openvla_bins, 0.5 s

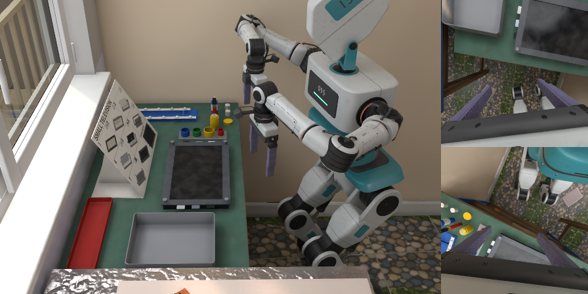R 128 -144 1937, 0 82 58, 33 54 -77, 128. L 137 46 1678, 0 82 58, -33 -54 77, 128. Base. Camera 1949, -1 -82 -58

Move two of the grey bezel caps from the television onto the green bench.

128 128 128 128 128 128 255 128 128 128 128 128 128 255 212 132 148
